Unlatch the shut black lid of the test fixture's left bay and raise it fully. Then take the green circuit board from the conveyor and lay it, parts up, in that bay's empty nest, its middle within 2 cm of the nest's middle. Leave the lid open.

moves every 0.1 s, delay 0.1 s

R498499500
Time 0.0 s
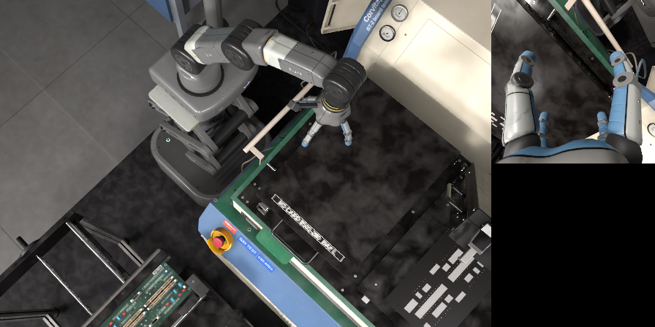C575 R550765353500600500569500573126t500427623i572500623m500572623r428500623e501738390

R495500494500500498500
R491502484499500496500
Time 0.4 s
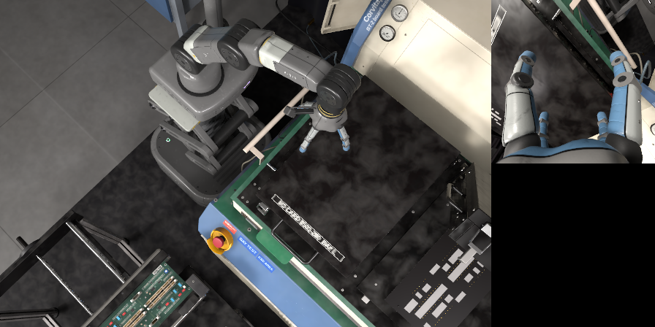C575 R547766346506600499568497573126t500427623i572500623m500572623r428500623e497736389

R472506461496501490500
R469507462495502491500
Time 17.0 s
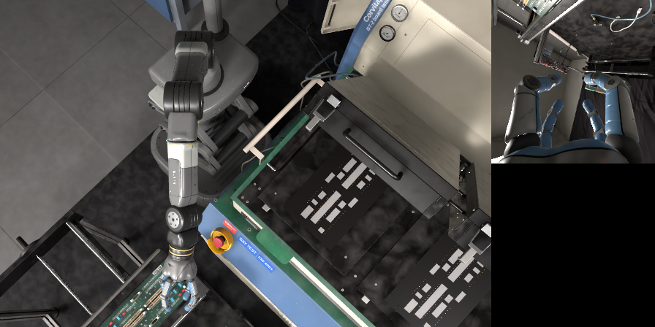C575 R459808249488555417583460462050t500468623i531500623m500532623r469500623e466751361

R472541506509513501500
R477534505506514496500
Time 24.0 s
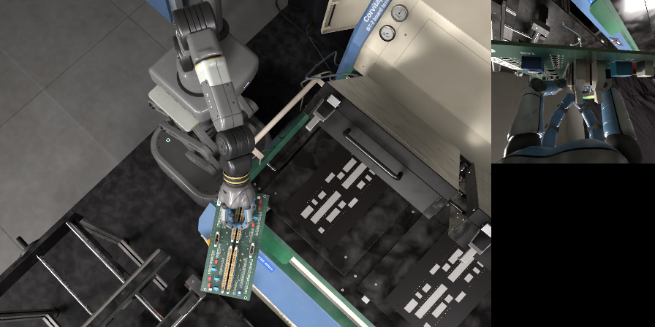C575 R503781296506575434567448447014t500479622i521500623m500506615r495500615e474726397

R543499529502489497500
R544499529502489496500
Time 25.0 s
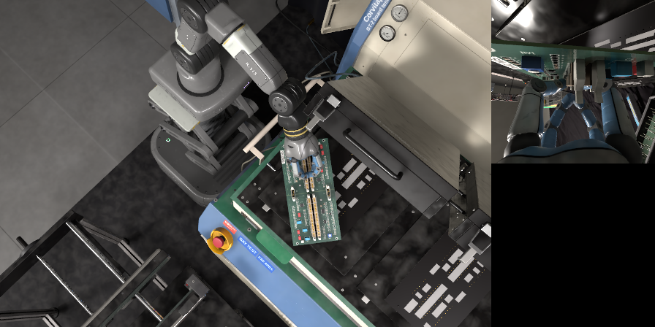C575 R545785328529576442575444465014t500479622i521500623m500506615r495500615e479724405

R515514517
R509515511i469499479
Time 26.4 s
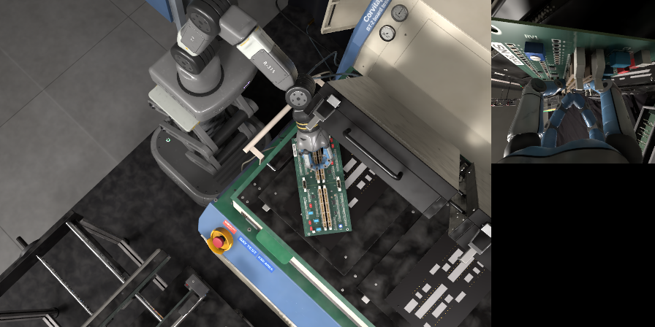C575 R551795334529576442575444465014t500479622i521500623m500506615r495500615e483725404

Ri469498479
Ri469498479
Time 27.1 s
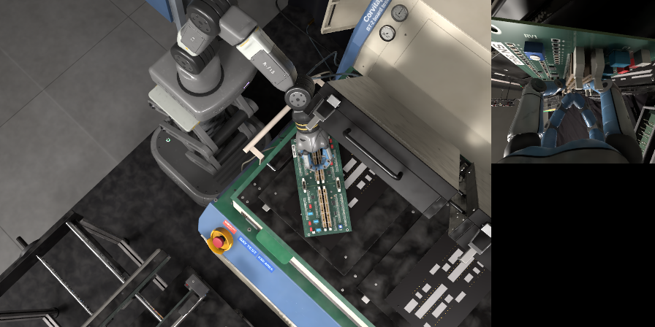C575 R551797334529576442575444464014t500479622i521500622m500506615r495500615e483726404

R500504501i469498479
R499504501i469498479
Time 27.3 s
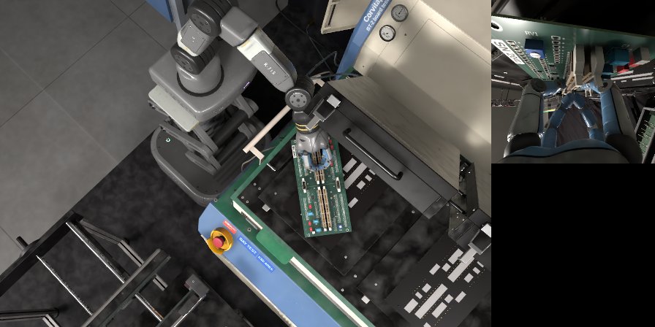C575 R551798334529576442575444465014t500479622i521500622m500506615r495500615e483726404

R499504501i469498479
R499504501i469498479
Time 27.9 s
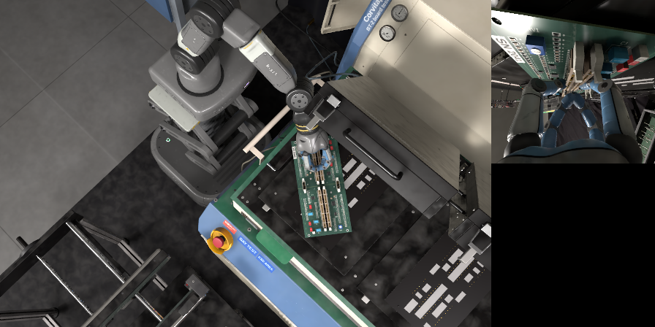C575 R551800334529576442575444464014t500479622i521500622m500506615r495500615e484726404

Ri469498479
Ri469498479
Ri469498479
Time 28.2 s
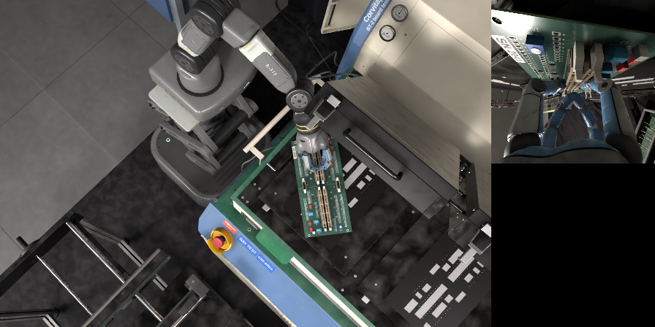C575 R551800334529576442575444465015t500478623i521500623m500506616r495500615e484726404

Rt500518490i474498484m500490493r510500493
Rt500507497i489499496m500496498r504500498
Rt500499500i501500500m500501500r499500500
Rt500497500i503500500m500503500r497500500
Rt500496500i504500500m500504500r496500500
Rt500494500i505500500m500512504r488500504
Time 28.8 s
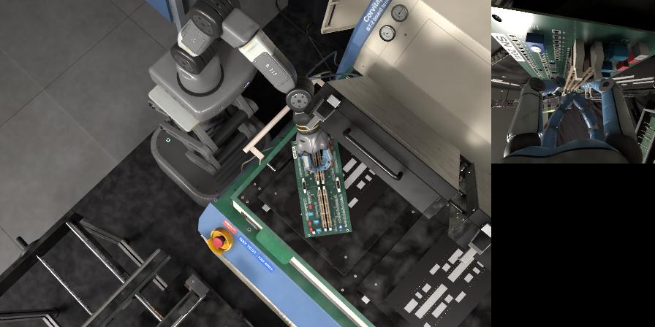C575 R551799334530576442575444465020t500475623i524500623m500509616r492500616e484726404

Rt500494500i505500500m500515506r485500506
Rt500498500i503500500m500514505r485500506
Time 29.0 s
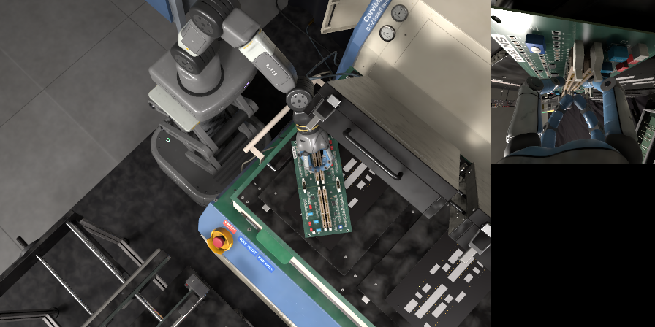C575 R551800334529576442575444465026t500473623i526500623m500512617r489500617e484726404

Rt500501500i501500500m500510503r490500503
R498492499m500506502r494500502
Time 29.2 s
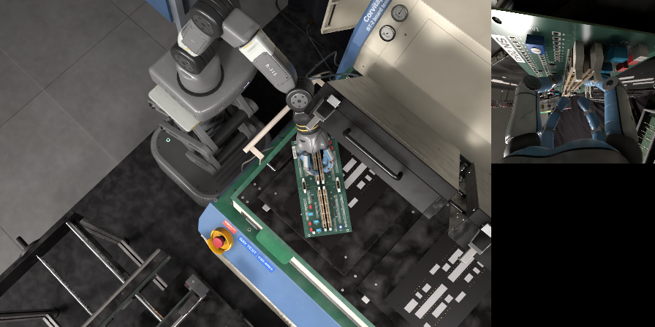C575 R551800334529576442575444465039t500470623i529500623m500522621r479500621e484726404

R496484498r496500501
R492478497
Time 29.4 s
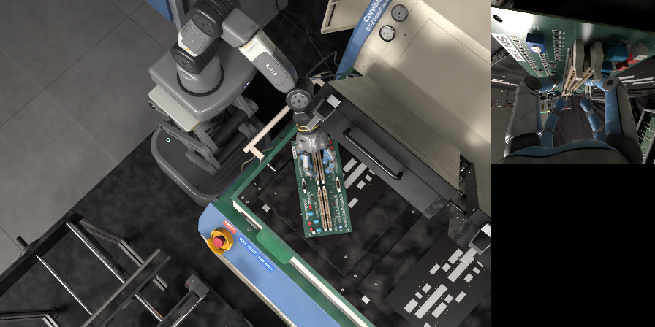C575 R551798334529576442575444465042t500471623i529500623m500526622r474500622e484726404

R490476495m500501500
R488478494
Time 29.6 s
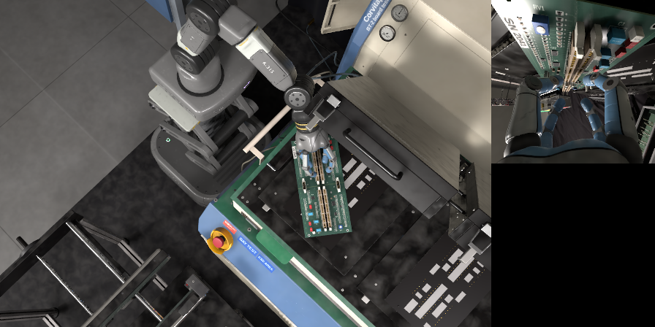C575 R550794334530576442575444465042t500472623i529500623m500527623r473500623e482725405

R488481494
R492488496
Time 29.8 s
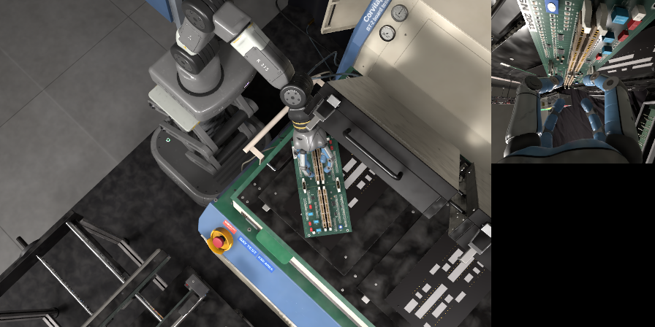C575 R547788332530576442575444465043t500472623i529500623m500528623r472500623e479724406

hold
hold
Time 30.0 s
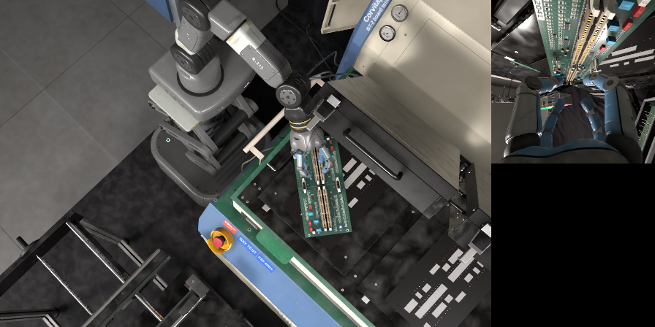C575 R546786331530576442575444465043t500472623i529500623m500528623r472500623e478724407

R499499500
hold
R499499500499498500500t500489500i511500500m500512500r488500500
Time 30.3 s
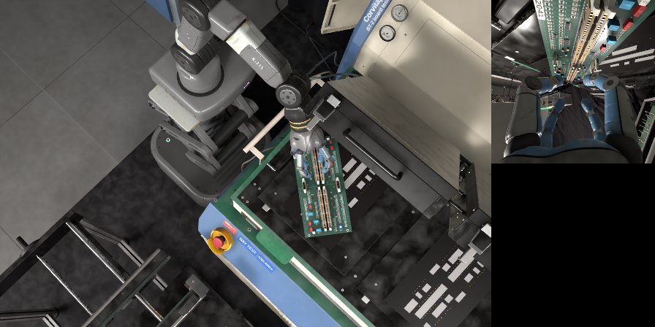C575 R546786331529576442575444465043t500472623i529500623m500528623r472500623e478724407

R498498500499494499500t500477500i523500500m500524500r476500500
R498498501499489499500t500467500i533500500m500533500r467500500
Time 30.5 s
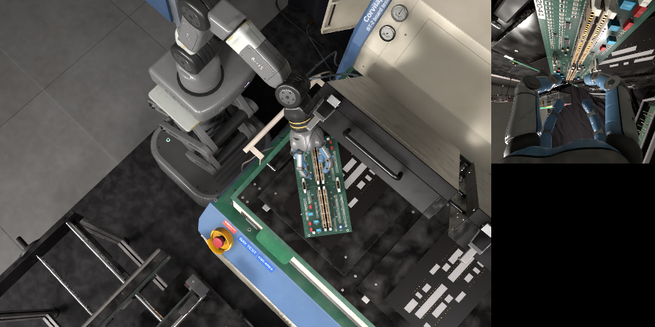C575 R546786331532576443576444468064t500461623i538500623m500538623r462500623e477724407

R498498502499485498500
R498498503498483498500
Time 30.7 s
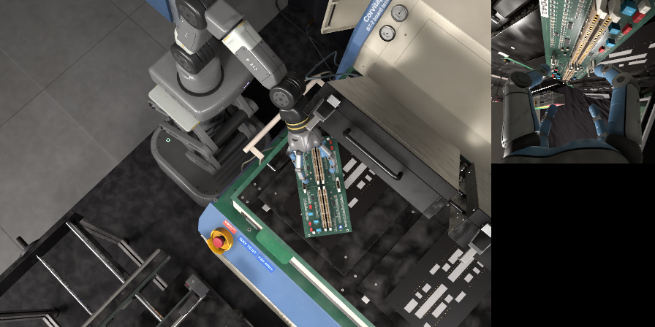C575 R546786332537575445578443475097t500444624i554500624m500554624r446500624e477724407

R498498502498482498500
R498498502498481498500
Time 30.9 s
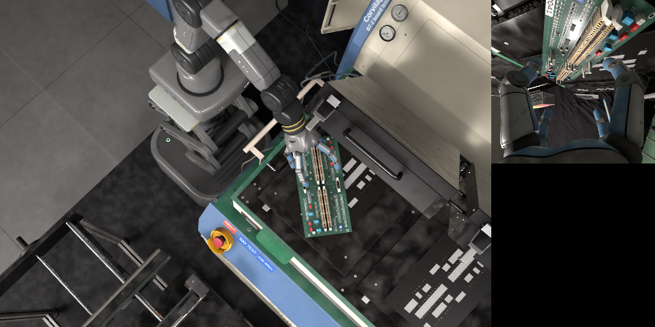C575 R546786332547573451580441489112t500437623i563500623m500562623r438500623e474723408

R499498502498481498500
R499497502498481497500
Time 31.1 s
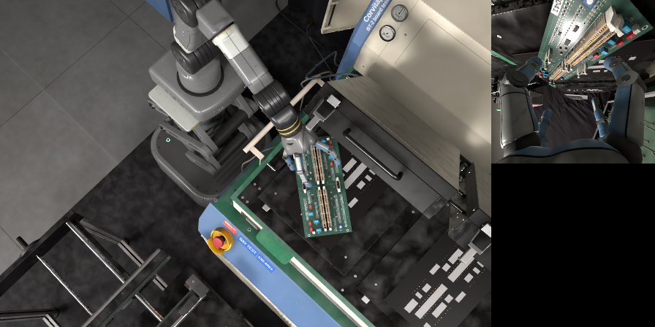C575 R546786333553572455580440498113t500436623i563500623m500563623r437500623e474723408

R499497502498481497500
R499497502497481497500
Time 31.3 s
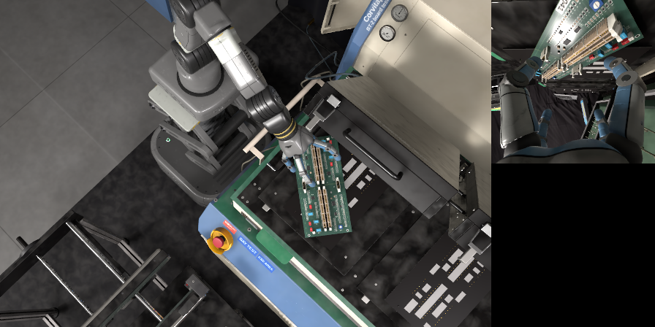C575 R546785333561570464578438513113t500436623i563500623m500563623r437500623e473723407

R500497502497481498500
R501497502497481498500
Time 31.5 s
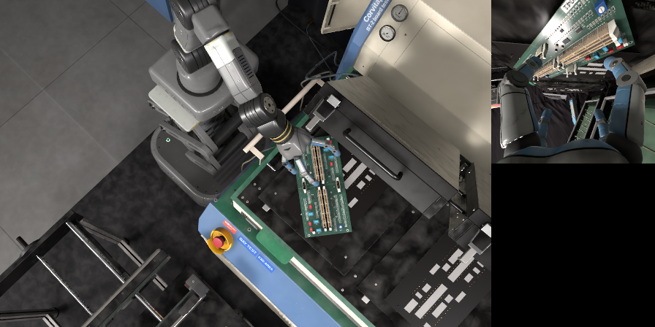C575 R546785334566569469575437522113t500436623i563500623m500563623r437500623e473723406

R501498502498481498500
R501498502498481498500
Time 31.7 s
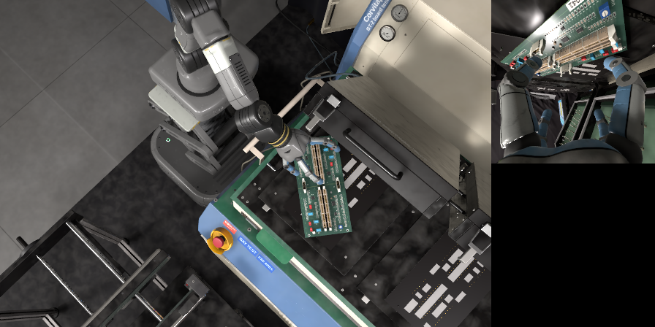C575 R546784334572567480569437536113t500436623i563500623m500563623r437500623e474724403

R502498502498481498500
R502498503498481498500
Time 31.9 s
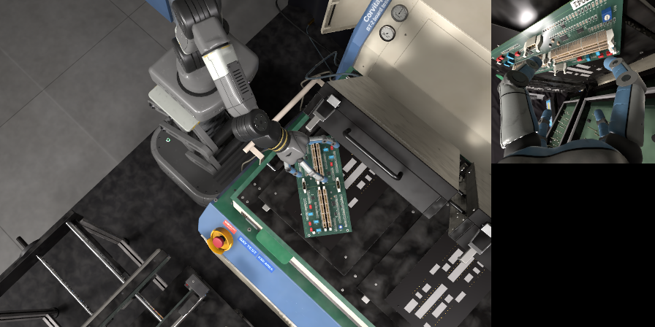C575 R547784335575566490562437546113t500436623i563500623m500563623r437500623e475725399

R503498503497481498500
R504498503497482498500
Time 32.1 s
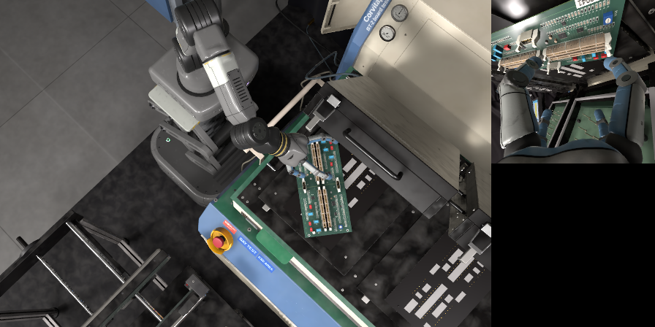C575 R548784336576565497556437554113t500436623i563500623m500563623r437500623e476726397

R504499503498482498500
R504499503498482498500
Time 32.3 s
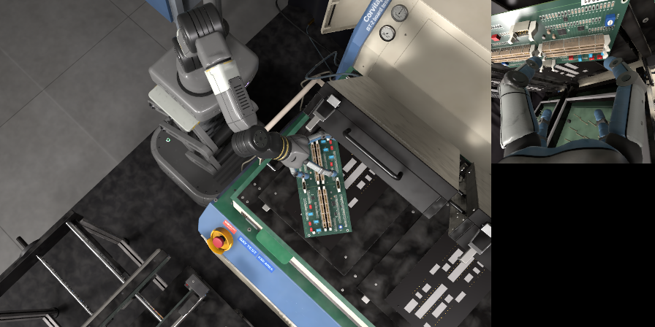C575 R549784337577564509544437564113t500436623i563500623m500563623r437500623e478728392

R504498503498482498500
R504498503498481498500
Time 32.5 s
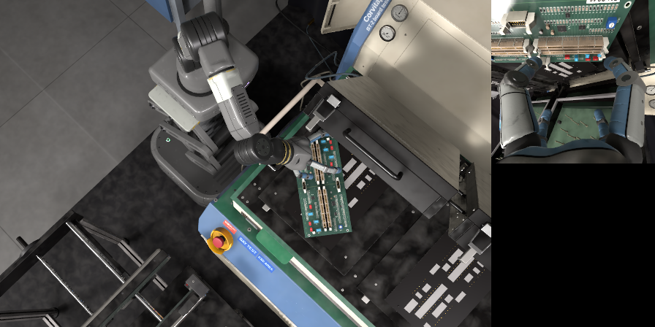C575 R550784338576563516537438569113t500436623i563500623m500563623r437500623e478729390

R504498503497481498500
R504498503497482498500
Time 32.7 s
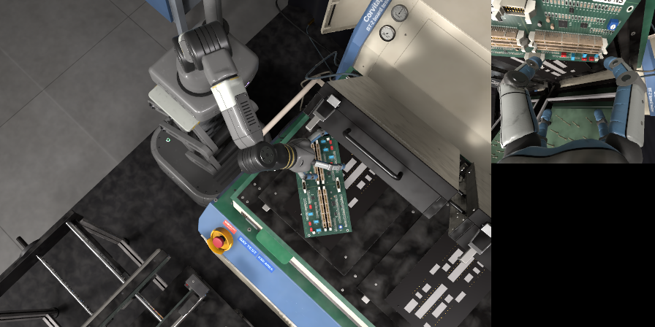C575 R551784338574562526526439575113t500436623i563500623m500563623r437500623e480732385

R505498503498482499500
R505498503498482499500
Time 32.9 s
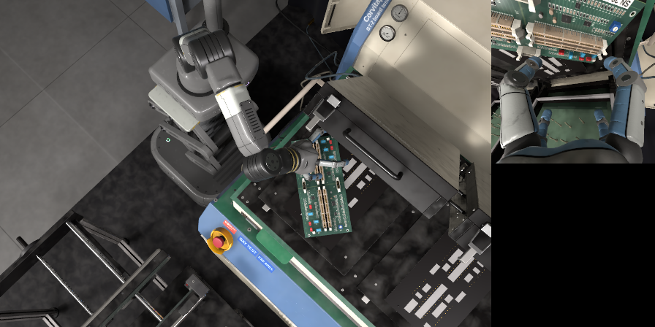C575 R553783339569562537512441580113t500436623i563500623m500563623r437500623e484736379

R504498503498483498500
R503498503498485498500
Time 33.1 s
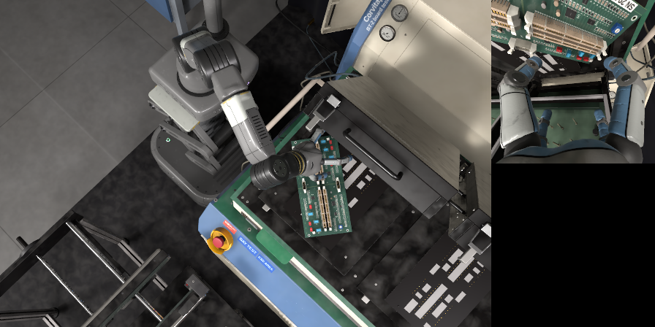C575 R554783340564562544500442581113t500436623i563500623m500563623r437500623e486740376

R502498503499488499500
R501499502499493499500
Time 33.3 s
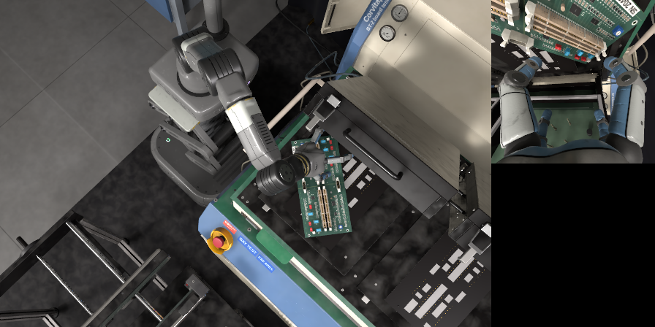C575 R554783341560562550492443582113t500436623i563500623m500563623r437500623e488743373

hold
hold
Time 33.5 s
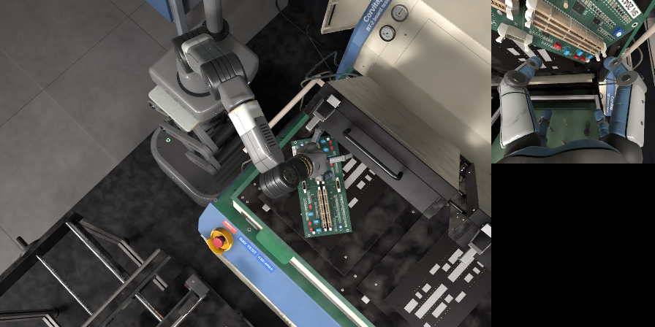C575 R555783341559562551490443582113t500436623i563500623m500563623r437500623e489743373

hold
hold
R501509502500501500500
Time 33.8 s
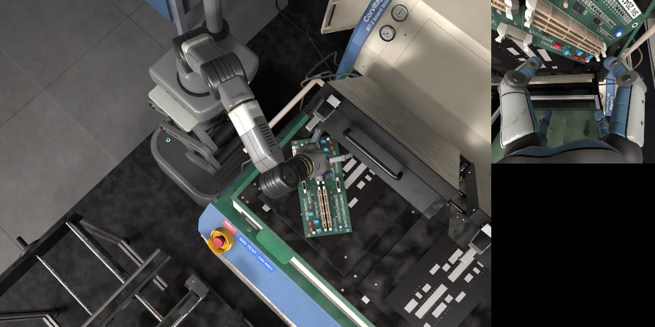C575 R554783341560562551490443582113t500436623i563500623m500563623r437500623e489743373

R503518504500502500500
R503520505500503501500
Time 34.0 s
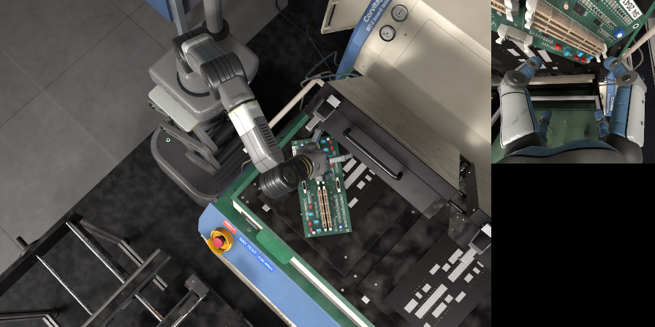C575 R555785341560562550490443582113t500436623i563500623m500563623r437500623e489743373

R502518504500503501500
R501512502500503500500
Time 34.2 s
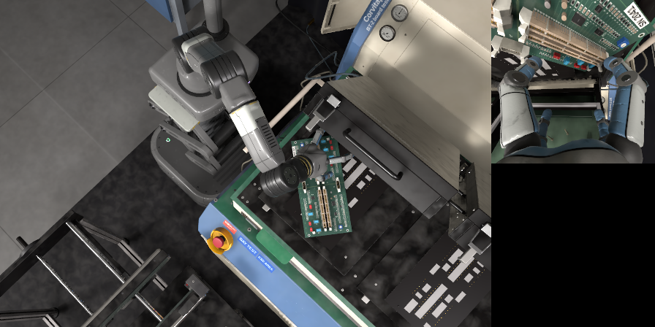C575 R556791342561563549493443582113t500436623i563500623m500563623r437500623e489742374

R501506501500503500500
R500502500500504501500
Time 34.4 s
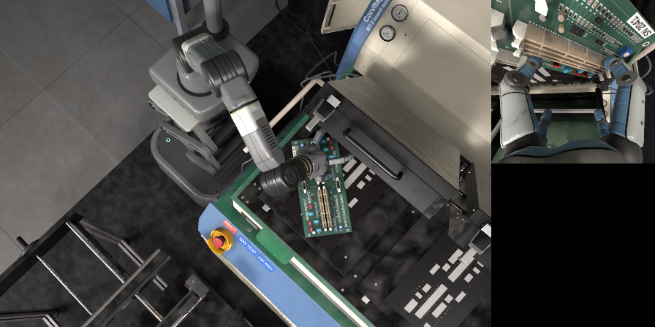C575 R556793343562562548495443582113t500436623i563500623m500563623r437500623e489742374

R500501500501504501500
R502501500501505500500
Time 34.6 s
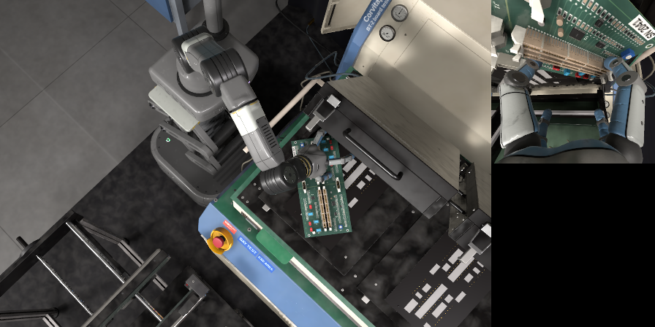C575 R557794342563563546498442582113t500436623i564500623m500563623r437500623e489741375

R504500499501506500500
R506499499501507501500i499500500
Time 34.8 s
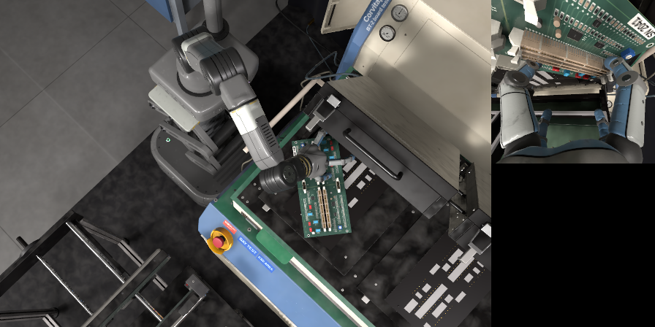C575 R557794342564563545500442581113t500436623i564500623m500563623r437500623e489741375

R508498499501508501500
R509498500501508501500t500501500i498500501
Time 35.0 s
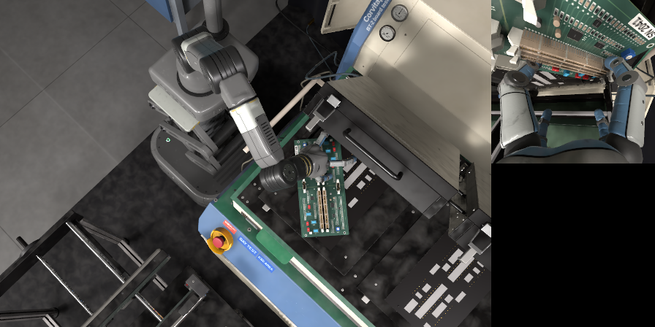C575 R559794342566563541506441581114t500436623i564500623m500563623r437500623e489740376

R509498500501508501500
R509498499501508501500
